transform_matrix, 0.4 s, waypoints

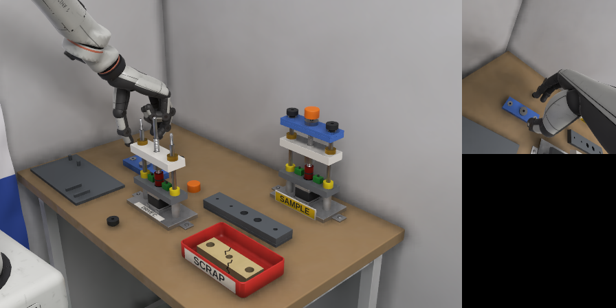R 647 263 108, -1 -1 -100, 99 -11 -1, 58, tips 22 27 177, 34 106 178, 9 106 178, -14 57 94, -30 55 84. Base. Camera -166 -754 651, 67 61 -42, 66 -75 -1
matrix: 0.111 0.994 -0.012 0.647 0.994 -0.111 -0.009 0.263 -0.010 -0.011 -1.000 0.108; gripper: 0.058; thumb: 0.022 0.027 0.177; index: 0.034 0.106 0.178; middle: 0.009 0.106 0.178; ring: -0.014 0.057 0.094; little: -0.030 0.055 0.084
base: 0.000 0.000 0.000

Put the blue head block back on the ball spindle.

matrix: 0.108 0.994 -0.002 0.653 0.994 -0.108 -0.004 0.273 -0.004 -0.002 -1.000 0.025; middle: 0.009 0.107 0.178
